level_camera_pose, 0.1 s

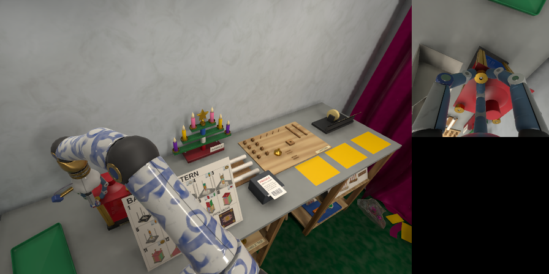R -399 655 420, 0 100 -1, -42 1 91, 19, tips 0 -17 146, 16 11 146, -14 9 146. Base. Camera 856, 0 65 76, 100 0 0
R400664355500600499458501591019t500500500i500500500m500500500 B500500500

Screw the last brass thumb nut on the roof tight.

R400664354500600500509500600004t500510495i488493493m511491493
